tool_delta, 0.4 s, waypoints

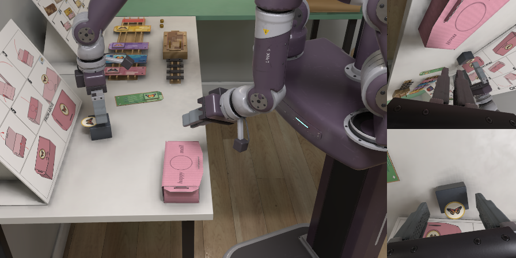R -243 649 974, 2 100 0, 25 0 -97, 86. L -3 606 860, -68 60 42, -73 -49 -47, 13. Base. Camera 726, 0 59 81, 100 -1 0

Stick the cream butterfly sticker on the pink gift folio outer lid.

R499501545500499499500 L500500500 B500500500
